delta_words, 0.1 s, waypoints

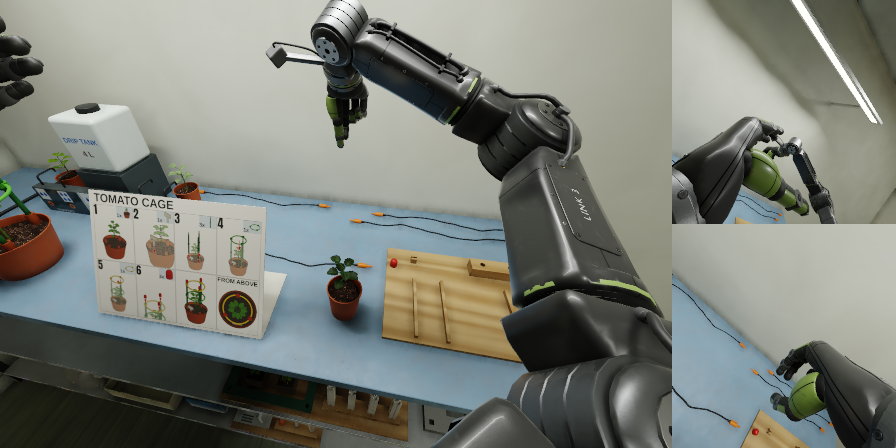R 11 234 568, 6 100 0, 9 -1 100, 26, tips 15 26 124, 24 68 125, 7 68 125, -10 41 66, -21 39 60. L -254 42 203, 98 -7 19, 20 34 -92, 96, tips 15 12 123, 21 -106 124, 4 -106 125, -13 -107 122, -28 -104 102. Base. Head -30 40. Camera 1422, 0 64 77, 100 0 0

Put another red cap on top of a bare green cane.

R right 31 down 10 tipaway 0 open 1t500499500i500501500m499500500l499500499 L left 1 tipaway 0 B500499500 E502498
